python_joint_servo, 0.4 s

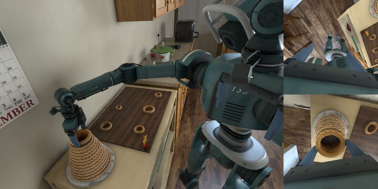R joints 90 28 -87 47 -92 92 43, 622 -276 207, -1 0 -100, -40 -92 0, 92. L joints 152 45 -99 119 -35 100 -104, 245 154 470, 0 0 -100, 0 -100 0, 110. Torso joints 492. Base. Camera 552 310 715, -33 -78 -53, -90 43 -7
right.servo_j([1.565, 0.485, -1.520, 0.820, -1.604, 1.607, 0.747])
right.gripper.move(0.092)
left.servo_j([2.656, 0.789, -1.727, 2.085, -0.603, 1.740, -1.818])
left.gripper.move(0.110)
torso.move(0.492)
base.move(0.000, 0.000, 0.000)

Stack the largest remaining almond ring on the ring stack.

right.servo_j([1.554, 0.481, -1.522, 0.813, -1.604, 1.599, 0.748])
right.gripper.move(0.104)
